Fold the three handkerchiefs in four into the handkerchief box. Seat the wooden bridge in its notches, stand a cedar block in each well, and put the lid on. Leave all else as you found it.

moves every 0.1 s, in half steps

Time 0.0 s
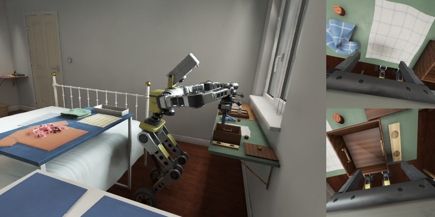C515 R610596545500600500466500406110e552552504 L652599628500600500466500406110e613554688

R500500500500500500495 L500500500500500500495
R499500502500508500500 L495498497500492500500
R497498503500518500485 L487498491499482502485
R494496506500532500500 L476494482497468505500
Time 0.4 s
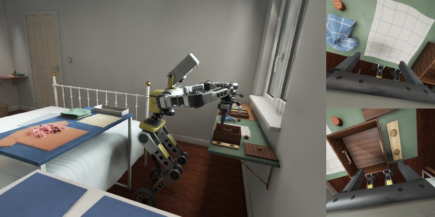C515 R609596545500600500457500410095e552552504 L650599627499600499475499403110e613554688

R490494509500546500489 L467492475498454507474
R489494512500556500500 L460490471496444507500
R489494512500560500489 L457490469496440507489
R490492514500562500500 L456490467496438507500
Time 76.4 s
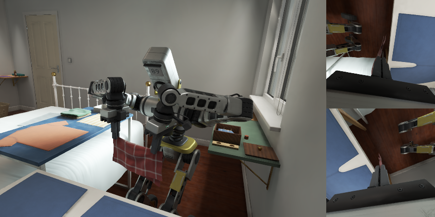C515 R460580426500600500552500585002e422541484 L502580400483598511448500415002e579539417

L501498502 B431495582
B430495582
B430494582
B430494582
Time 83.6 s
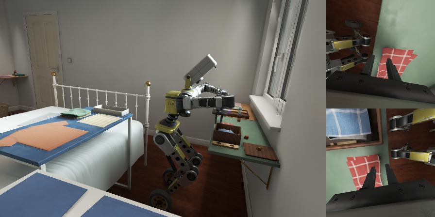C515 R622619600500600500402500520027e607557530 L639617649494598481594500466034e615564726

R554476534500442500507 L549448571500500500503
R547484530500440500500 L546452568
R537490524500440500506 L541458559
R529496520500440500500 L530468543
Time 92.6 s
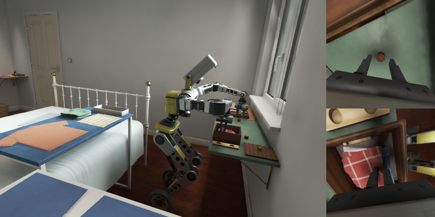C515 R616621560500600500407500536014e581560498 L693621663500600500556500417050e636557706

R485434505
R499428496500496500506
R503450482500480500500
R498480467500462500507
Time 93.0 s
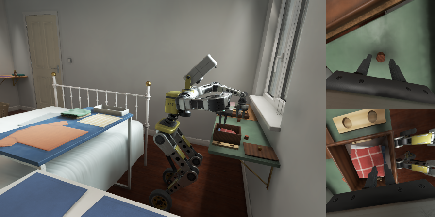C515 R615607559500600500405500530020e578555497 L693621663500600500556500417050e636557706

R497494457500448500500
R495498451500440500508e461508476
R497496451500438500500e459506477
R497496449500438500507
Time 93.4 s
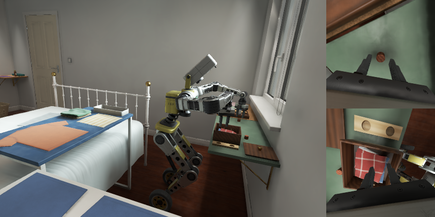C515 R614606550500600500400500494035e570557492 L693621663500600500556500417050e636557706

R497496449500438500500
R495494449500438500508
R495494449498438501500
R497496451498438501507
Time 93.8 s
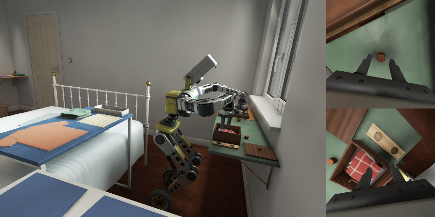C515 R613605538500600500417500444050e561560488 L692621663500600500556500417050e636557706

R495496451500438500500
R495498451500440500507
R497506455500440500500e468506491
R497520463500444500500e473506494
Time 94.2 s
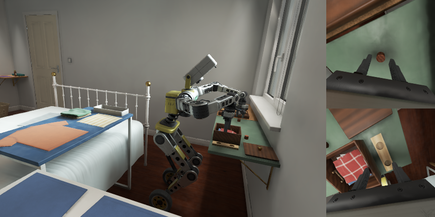C515 R612605527500600500451500413064e554562486 L693621663500600500556500417050e636557706

R499550475500466500500
R500576485
R500570492
R499548498
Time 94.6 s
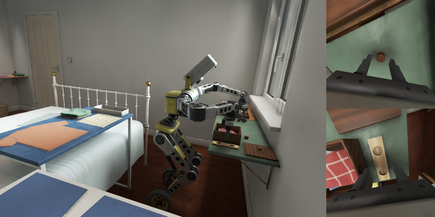C515 R611618523499600500464500407064e551567485 L693621663500600500556500417050e636557706

R500522500
R500506500
hold
hold
R501520502500500500496 L497514497
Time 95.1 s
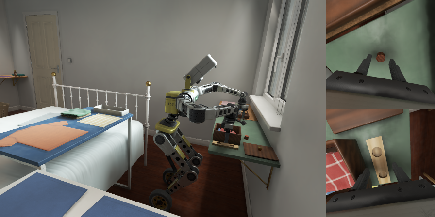C515 R611621523500600500464500407064e551568485 L693621663500600500556500417050e636557706

R499540502500500500492 L496528493
R499544502 L496532495
R501536502 L498528499
R501522502 L500518500
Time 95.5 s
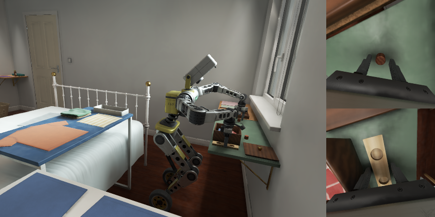C515 R611629524500600500464500407056e551571485 L692627662500600500556500417050e636559706

R500508500499500498474 L500506500500500500468
hold
R500500500500500500500
R500500500
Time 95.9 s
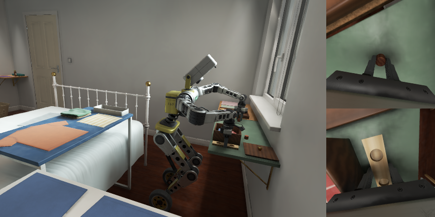C515 R611631524500600500464500407043e551571485 L692628662500600500556500417027e636559706

hold
hold
R500496500 L500498500
R500478500 L500480500
R500452500 L499458498
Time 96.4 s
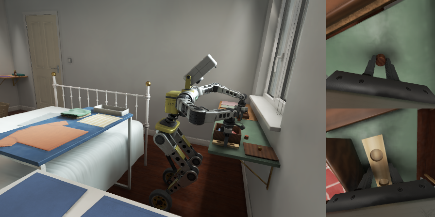C515 R611629524500600500464500407043e551570485 L692627662500600500556500417027e636559706

R501424502 L496434493
R501406504500502500500e507464502 L488420481e493468498
R507414517500516500500e518462505 L469430453e499466490
R511436528500532500500 L452450425e505472482
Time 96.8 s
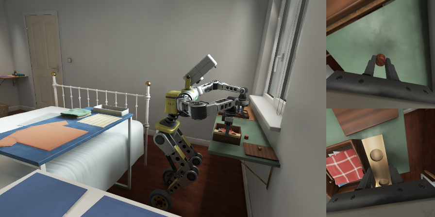C515 R612611525501600500459500409043e552564485 L688611656500600500556500417027e635553705

R515462535501548502500 L445468408e511476474
R516482537501560502500 L442478405e515476466
R517492541500562500500 L441480403498500501500e517476459
R518496545500562500500 L440480406e517476453
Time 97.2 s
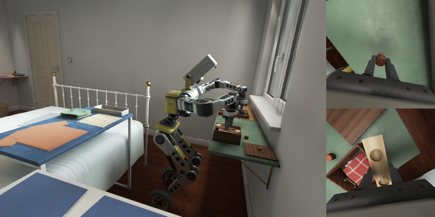C515 R616605535500600500422500437043e561560488 L674605633500600500556500417027e638547698

R520498546500564500500 L444482413e516478451
R520498546500564500500 L454484424e514480452
R519498547500564500500 L464490444
R518498545500564500500 L476494463
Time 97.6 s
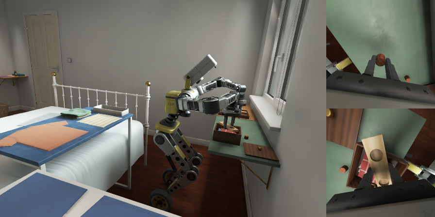C515 R620605545499600500402499481043e571557492 L664602619500600500556500417027e641543688

R517498543499564498500 L488496481
R517498541499564498500
R514500533500560500500
R511502528502550499500
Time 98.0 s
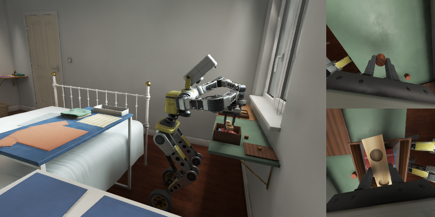C515 R624605553500600500404500527043e578555497 L663602617500600500556500417027e642542686

R510508524502532499500
R508514520
R505510511500502500500
hold
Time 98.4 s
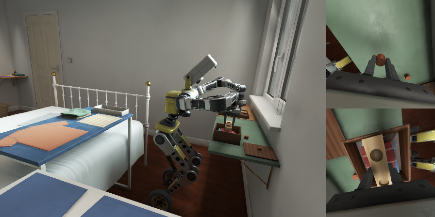C515 R625607557500600500407500536043e582555499 L663602617500600500556500417027e642542686

R500500500
R500500500500500500500
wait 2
R497506497492502502500
R494512494485502505500
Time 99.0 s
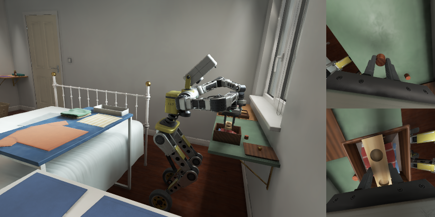C515 R625608556499600496407500537043e582555500 L663602617500600500556500417027e642542686

R494512495483500507500
R498512499483500507500
R501510502
R501506502496500501500e507492508
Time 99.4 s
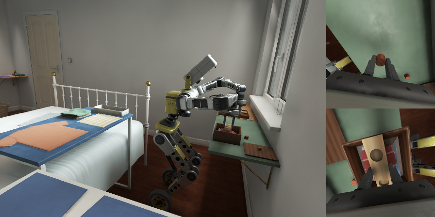C515 R624610556495599487407500537043e587555503 L663602617500600500556500417027e642542686

R501502504
R502498506
R501500504502500499500
R501502504506500498500
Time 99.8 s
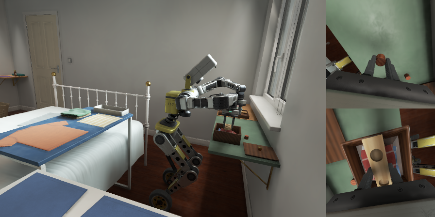C515 R625610557495599488407500537043e587554504 L663602617500600500556500417027e642542686

R501508502515500502500
R499514502525500505500
R498520501525502513500
R496524501519502521500
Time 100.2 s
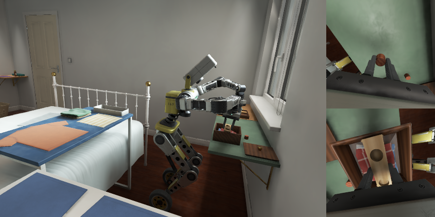C515 R624614557488599504408487537043e584558500 L663602617500600500556500417027e642542686

R498524501513500521500
R500524500507500517500
R501516498
R501508498501500502500
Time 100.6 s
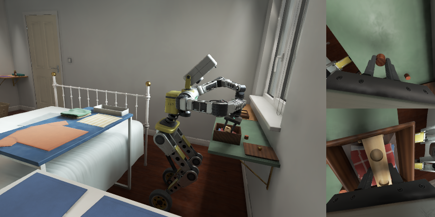C515 R624618557478597509410476536043e586563501 L663602617500600500556500417027e642542686

R504502499
R504502499
R504500499499500498500
R504500499498500494500
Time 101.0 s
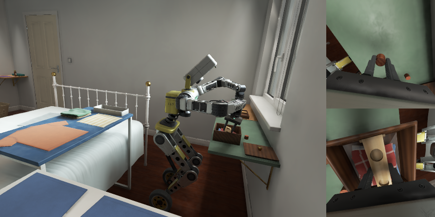C515 R625618557478597509410477536043e586563501 L663602617500600500556500417027e642542686

R504502499493500485500
R502504499491500478500
R500508500490500476500
R498512501492500480500
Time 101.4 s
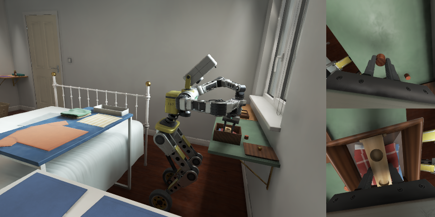C515 R625620557495600502407494537043e584562499 L663602617500600500556500417027e642542686

R498510501496500487500
R499508498498500492500
hold
R498502501500500500513
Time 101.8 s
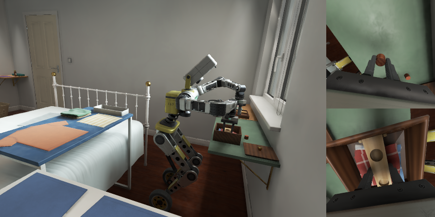C515 R625621556500600500407500537043e582562498 L663602617500600500556500417027e642542686

R500502500500500500500
hold
R500500500
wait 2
R500496500
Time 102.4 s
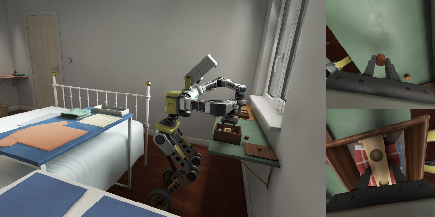C515 R625621556500600500407500537056e582562498 L663602617500600500556500417027e642542686

R500480500
R498458501
R498432499
R494416494500498500500e487456500
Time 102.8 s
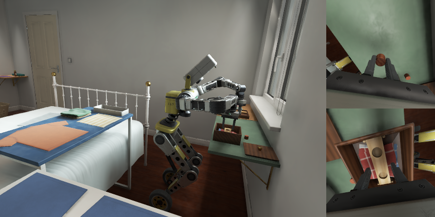C515 R625610556500600500407500537056e582558498 L663602617500600500556500417027e642542686

R485432484500488500500
R477458472500476500500 L499500496
R469478461500468500500 L491500478
R466490456500466500500 L481500458
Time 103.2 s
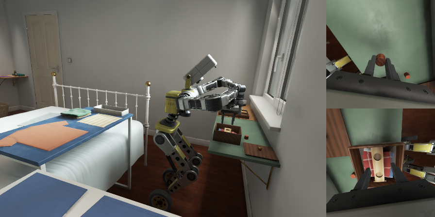C515 R619601549500600500402500518056e575554495 L662602614500600500556500417027e642542684

R465494454500464500500 L469502434
R463494453498464501500 L459504414500502500500
R463494453498466501500 L454504403e507486414
R463494453501466502500 L453502401e502486410
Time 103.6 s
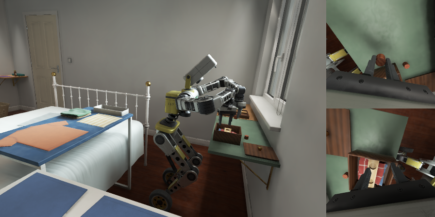C515 R611600539500600500400500492056e563556489 L653602595500600501555500417027e644540669

R463492455501466502500 L454502403e497492409
R465492454500466500500 L453502401498502501500e492498406
R465494454500464500500 L453502401e486500406
R463494453500464500500 L454502403
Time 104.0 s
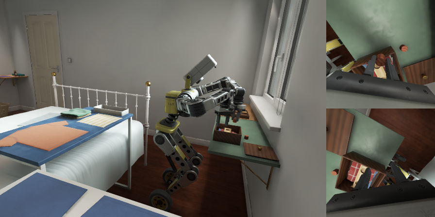C515 R603598529500600500406500465056e549559485 L642603573500600500554500416027e642539648

R463494455498466501500 L455504407
R463494455498466501500 L458504412500502500500
R465494454500464500500 L469502432
R463492455501464502500 L478500455
